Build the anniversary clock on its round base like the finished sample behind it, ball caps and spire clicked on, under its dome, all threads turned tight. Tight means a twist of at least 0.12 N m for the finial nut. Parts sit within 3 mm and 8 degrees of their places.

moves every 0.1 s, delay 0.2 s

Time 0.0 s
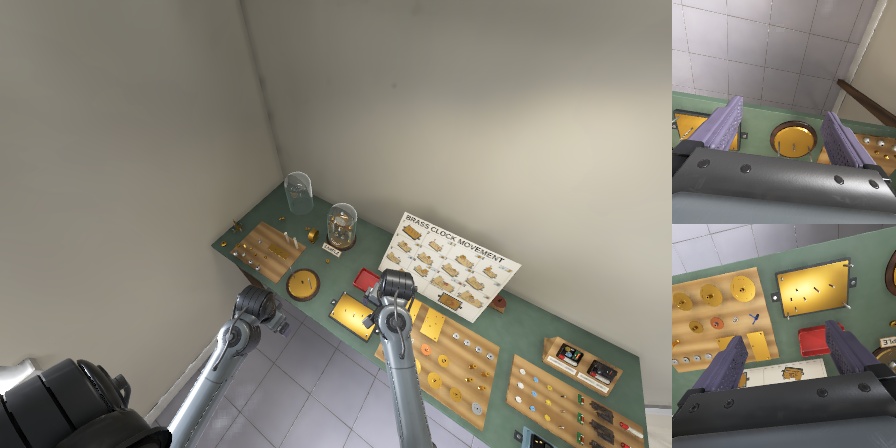C554 R535685299500600500417500555094e538647211 L452695293500600500416500555094e417649209

hold
B503502502
B512507506
B524515513
B535522519
B542528523
B548531526
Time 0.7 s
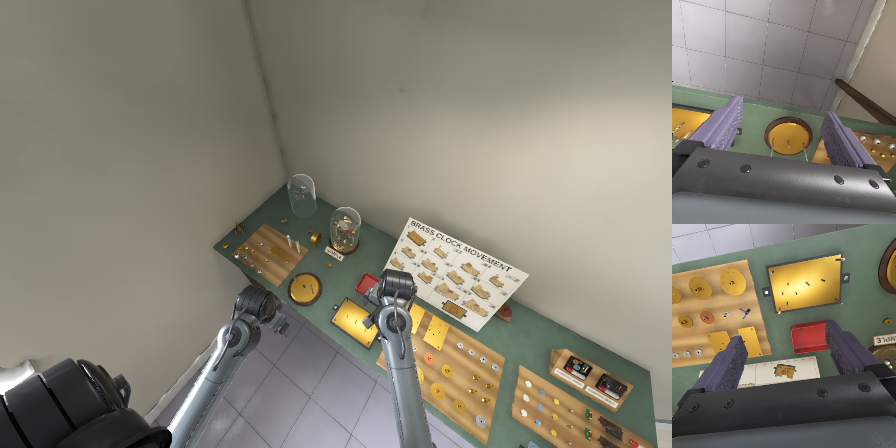C554 R534682301500600500416500555094e537644213 L451692294500600500416500555094e416646211

B551533527
B550532527
B547530526
B541526523
B532521518
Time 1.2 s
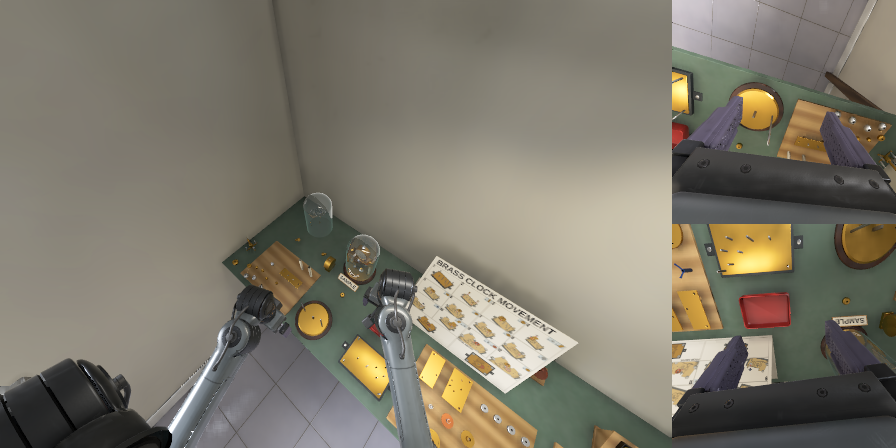C553 R532683305500600500417500556094e534645212 L448693299500600500417500556094e413647213

B522514512
B510507505
hold
hold
hold
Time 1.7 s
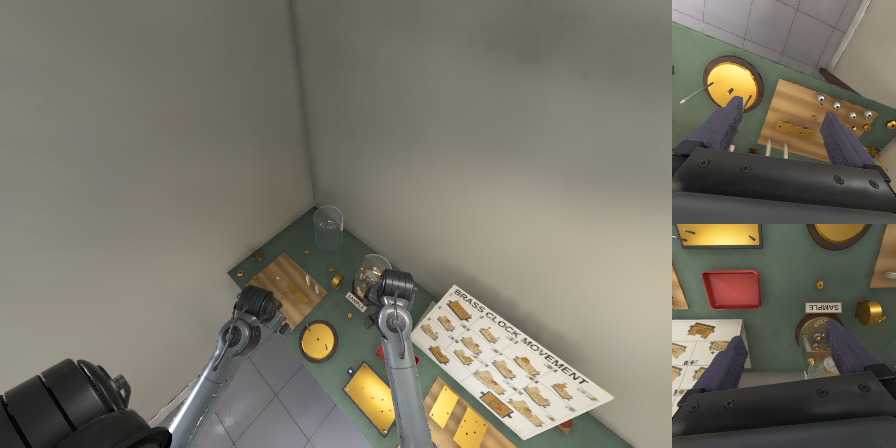C554 R534684301500600500417500555094e537647212 L451695295500600500417500555094e416649211

hold
hold
hold
R501499501501499499500
R506495506503496497500
R513489514506491493500
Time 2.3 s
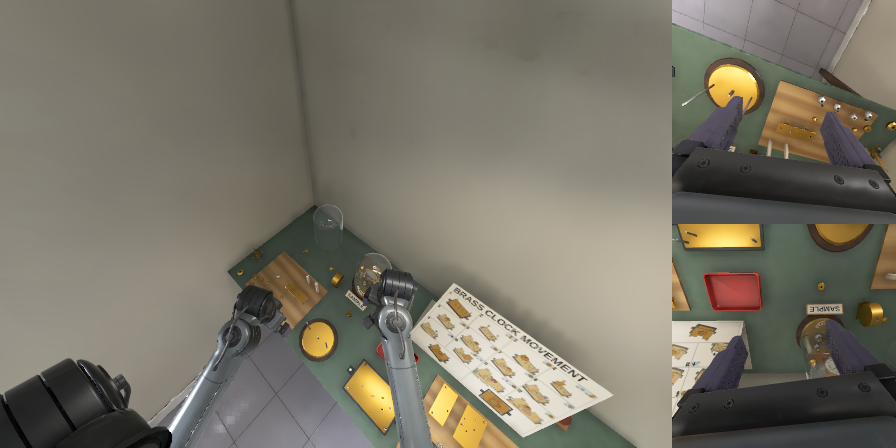C554 R534684300500600500417500555094e537647212 L451695294500600500417500555094e416649211

R520481523510486488500
R525472530514480484500
R526463535516474479500
R524455538517468475500
R520448539517462471500
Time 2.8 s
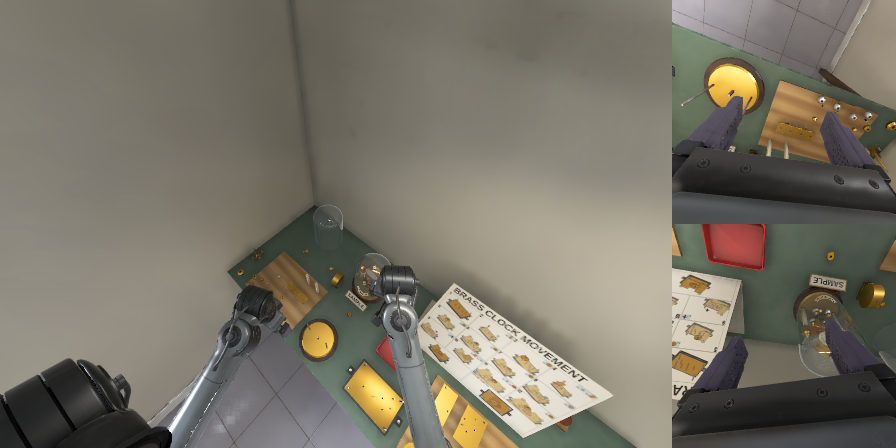C554 R543676310516597517407509537094e545645214 L451695294500600500417500555094e416649211

R512445536516458467500
R504447530513455464500
R497454520509453462500e555467499
R493465508504452460500e556462495
R494479495499452459500e554457491
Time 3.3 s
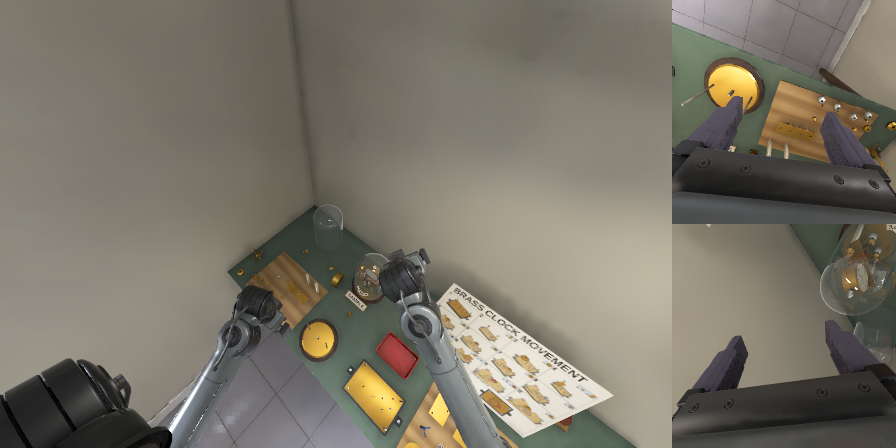C554 R551649329535569563422559478094e571635216 L451695294500600500417500555094e416649211

R499493482494454459500e551454486
R508507470489457460500e547452480
R517518459485460462500e542451475
R526524448481464466500e538452471
R534527439478467470500e531453469
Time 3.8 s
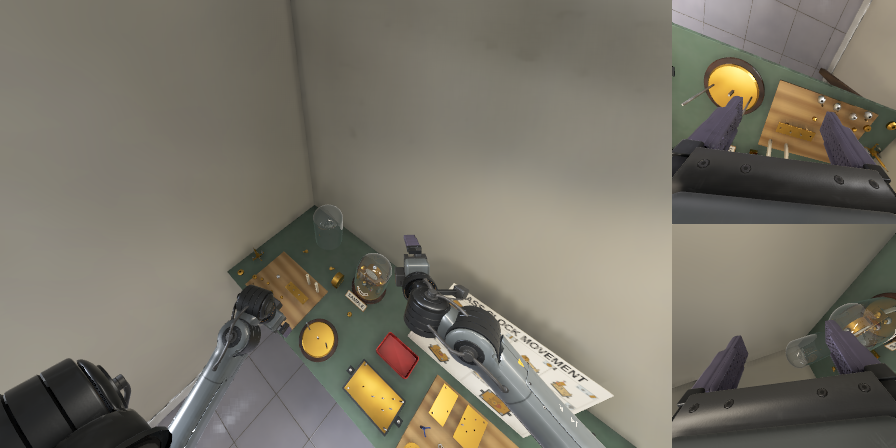C554 R550640324514554583521580444094e599610210 L451695294500600500417500555094e416649211

R539526432477471475500e525456465
R540523428476475479500e520461464
R539519427476479483500e514466466
R535514430478483487500e510470468
R530511435480486491500e505478471
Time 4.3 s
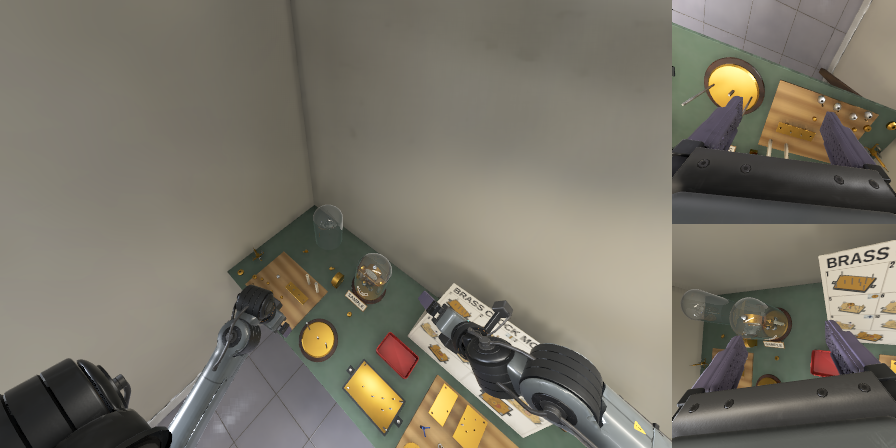C554 R566652294504577564581535453094e615586192 L451695294500600500417500555094e416649211

R523507443482489494500e504484475
R517504454485492496500e503487481
R512502465489495498500e501490486
R507501477493497499500e500494491
R503500489e500498495
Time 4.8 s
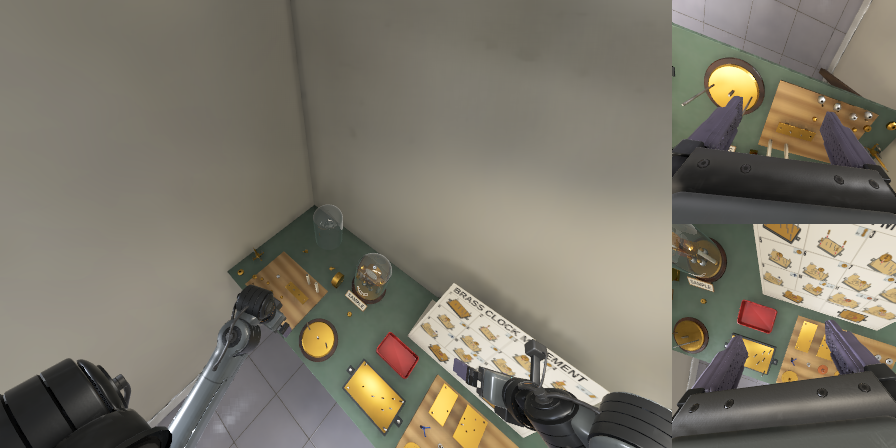C554 R582658259506594533596504472094e618575176 L451695294500600500417500555094e416648211

R501500497499499500500e500497499
Re499499501
hold
hold
L501501500
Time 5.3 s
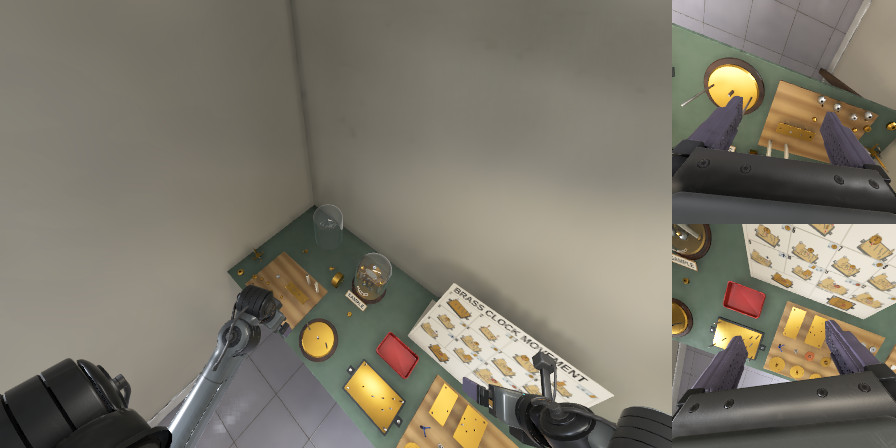C554 R584658250506597525597500477094e618573173 L451695294500600500417500555094e416648211

L505500502501502499500
L512499505502504499500
L521498508503507498500
L531497513505511497500
L541495515507515495500
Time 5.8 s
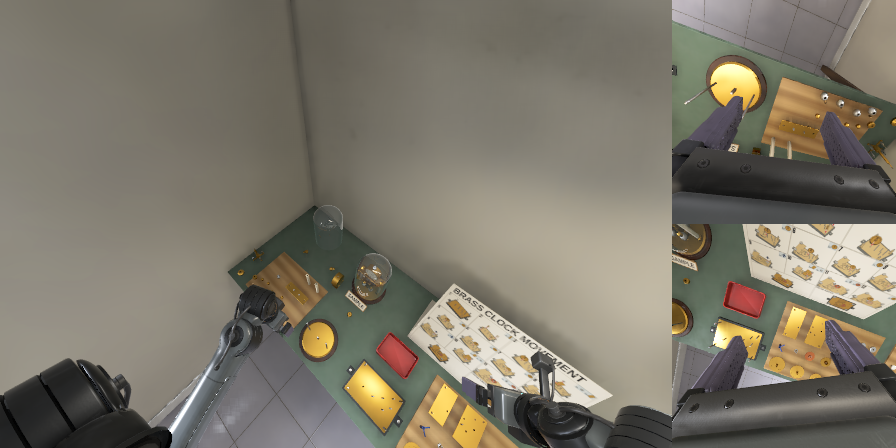C554 R584659250506597525597500477094e618574173 L453695295501600501418500558094e416649212

L549493516508518495500
L558490515510521495500
L565487514511524494500
L570485510512527494500
L574483505514529494500
